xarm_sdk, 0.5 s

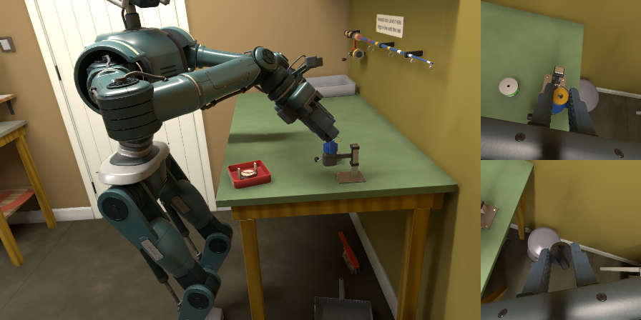R 537 -252 225, 67 -1 -75, 46 -79 42, 28. L 555 -45 188, 67 4 -74, 6 -100 0, 20. Base. Camera 483 -991 503, -18 90 -41, 98 15 -10
right.set_servo_cartesian([536.6, -251.8, 224.5, 150.8, -31.3, 46.3])
right.set_gripper_position(214)
left.set_servo_cartesian([555.3, -45.0, 188.4, 180.0, -42.3, 3.6])
left.set_gripper_position(152)
base.move(0.0, 0.0, 0.0)

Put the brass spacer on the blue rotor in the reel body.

right.set_servo_cartesian([536.4, -251.8, 224.6, 150.8, -31.3, 46.3])
right.set_gripper_position(170)
left.set_servo_cartesian([556.5, -45.1, 180.2, 180.0, -42.2, 3.6])
left.set_gripper_position(98)
base.move(0.1, 0.0, 0.0)
